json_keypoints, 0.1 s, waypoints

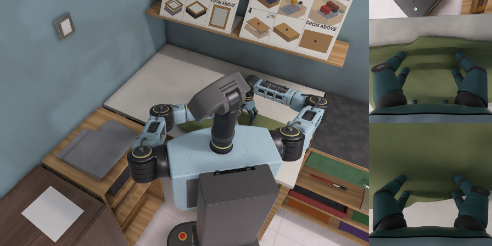R 493 -262 22, 0 0 -100, 66 76 0, 90, tips 19 -53 131, 19 53 131, -19 53 131, -19 -53 131. L 356 -144 26, 0 0 -100, 66 76 0, 92, tips 19 54 132, 19 -54 131, -19 -54 131, -19 53 131. Base. Camera -411 172 1072, 65 -9 -75, -16 -99 -2
{"right": {"points": [492.5, -262.0, 141.6, 456.5, -303.2, 21.5, 528.6, -220.0, 21.8], "thumb": [18.5, -53.3, 131.0], "index": [18.6, 53.0, 130.9], "middle": [-18.6, 53.3, 130.9], "ring": [-18.6, -53.1, 130.8]}, "left": {"points": [355.2, -143.9, 145.7, 392.3, -101.7, 25.9, 319.2, -185.9, 25.5], "thumb": [18.6, 54.1, 131.5], "index": [18.6, -53.6, 131.2], "middle": [-18.6, -53.6, 131.3], "ring": [-18.6, 53.1, 131.5]}, "base": [0.0, 0.0, 0.000]}

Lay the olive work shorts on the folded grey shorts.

{"right": {"points": [492.5, -261.8, 140.9, 457.1, -303.4, 20.9, 527.7, -219.9, 20.9], "thumb": [18.5, -52.7, 131.7], "index": [18.6, 53.5, 130.4], "ring": [-18.6, -53.2, 130.7]}, "left": {"points": [355.1, -143.8, 139.1, 392.8, -102.2, 19.2, 318.2, -185.6, 19.0], "thumb": [18.6, 54.3, 131.5], "index": [18.6, -54.5, 131.1], "middle": [-18.6, -54.6, 131.2], "ring": [-18.6, 53.6, 131.4]}}
